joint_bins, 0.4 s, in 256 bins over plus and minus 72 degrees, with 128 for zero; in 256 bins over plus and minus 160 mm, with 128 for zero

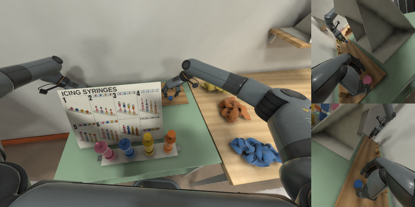R joints 64 42 -66 75 107 -59 -57, 621 -67 56, 0 0 -100, 0 100 0, 39, tips 17 19 123, 26 75 124, 6 75 124, -13 40 67. L joints 66 72 -87 56 145 -76 -107, 547 451 52, 0 0 -100, 0 100 0, 39, tips 17 -19 124, 26 -74 124, 6 -74 125, -13 -40 66. Torso joints 650. Base. Camera 125 4 598, 61 3 -79, 5 -100 0

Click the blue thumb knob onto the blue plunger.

128 128 128 128 128 128 128 104 128 128 128 128 128 128 128 128 128 128 128 128 125 125 129 124 128 129 126 93 128 126 128 128 130 128 128 130 128 128 128 128 128 128 128 128
